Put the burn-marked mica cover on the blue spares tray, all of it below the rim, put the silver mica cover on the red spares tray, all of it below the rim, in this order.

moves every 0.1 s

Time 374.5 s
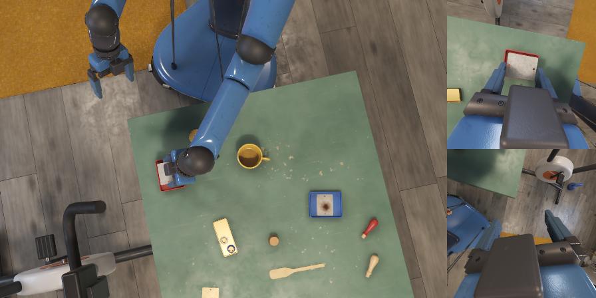C584 R420808327492588453426463444094e437778431 L458827268458590492481500598063e518771344

L500510500
L501520501
L501525501
L501526501
L500523500
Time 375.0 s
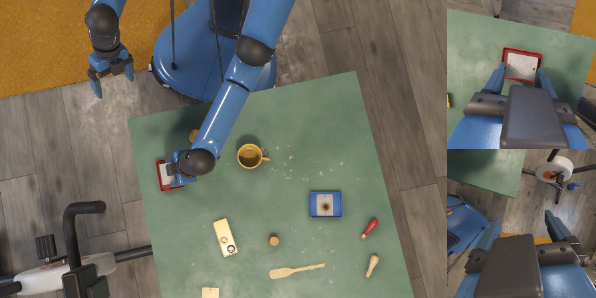C584 R420808327492588453426463444094e437778431 L458838268457590492481499598063e518770343

L500519500
L500513500
L500508500
hold
hold
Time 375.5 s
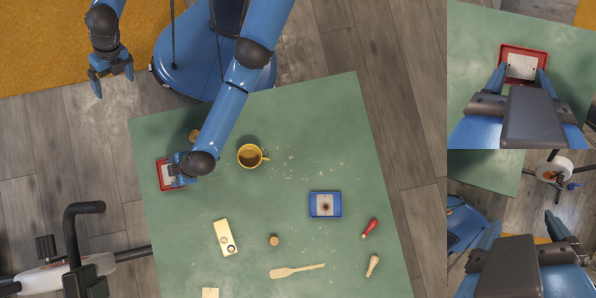C584 R420808327492588453426463444094e437778431 L458844268457590492481500598063e517770341

hold
hold
L500500500500500500510
L500500500500500500507
hold
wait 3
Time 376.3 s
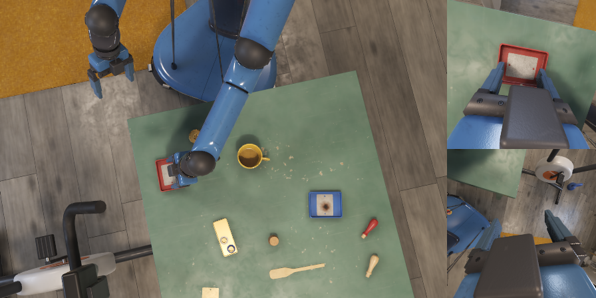C584 R420808327492588453426463444094e437778431 L458844268458590492481500598070e517770341

L500493501
L501482501
L505472507
L512466517
L515469522
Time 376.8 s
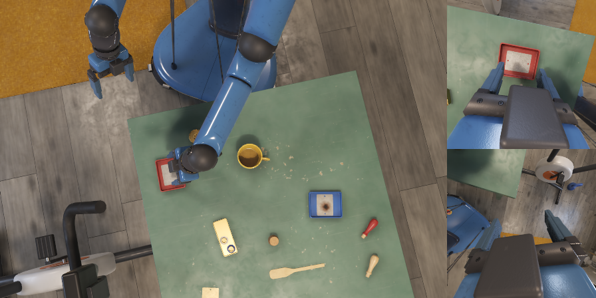C584 R420808327492588453426463444094e437778431 L460833271458590492481500598070e521773348

L513478519
L508487513500500500500
L503495505
hold
hold
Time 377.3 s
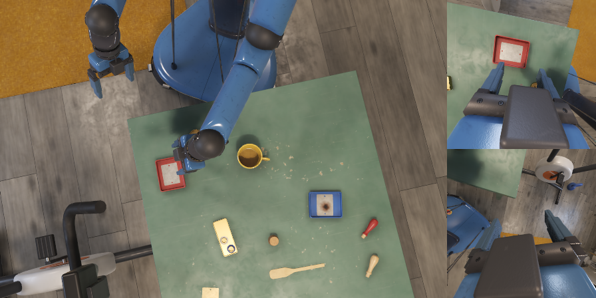C584 R420808327492588453426463444094e437778431 L464826277458590491481500598070e524775354

hold
hold
hold
hold
hold
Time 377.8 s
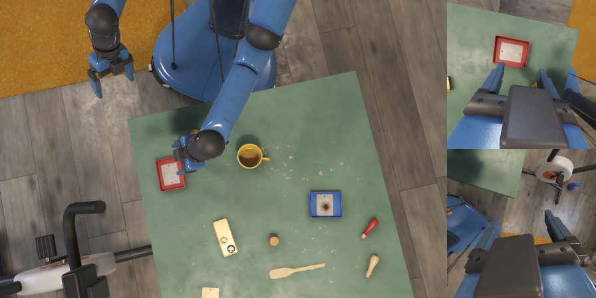C584 R420808327492588453426463444094e437778431 L464827277458590492481500598070e524775354

hold
hold
hold
hold
hold
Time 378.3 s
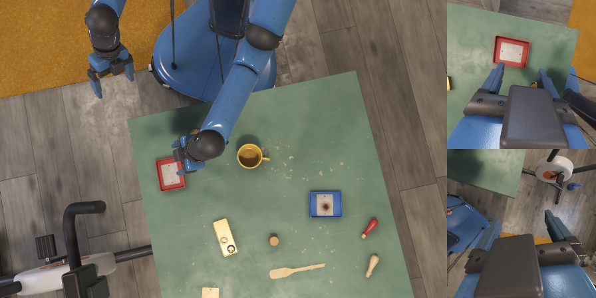C584 R420808327492588453426463444094e437778431 L464827277458590492481500598070e524775354

done
